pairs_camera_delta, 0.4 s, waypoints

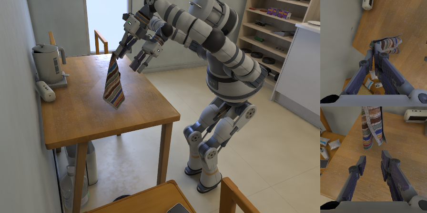R -107 -184 1113, -59 80 -10, -69 -43 59, 34. L -168 -223 964, -61 75 27, 47 6 88, 2. Camera 1358, 8 -84 -53

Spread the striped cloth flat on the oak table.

L: position x=+0 y=+0 z=+0 rotation rx=+0.1 ry=-0.1 rz=+0.0 grip=-2
